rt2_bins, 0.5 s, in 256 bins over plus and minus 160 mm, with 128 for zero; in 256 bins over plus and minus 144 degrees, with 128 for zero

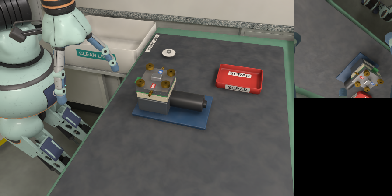R 319 -249 268, 0 0 -100, 0 100 0, 142, tips 0 -82 147, 71 41 147, -71 41 147. Base. Camera 595 -674 603, -21 73 -66, 97 23 -6

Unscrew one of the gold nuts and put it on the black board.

0 145 146 119 128 128 95 53 128 142 127 114 120 128 142 120 128 128 128 128
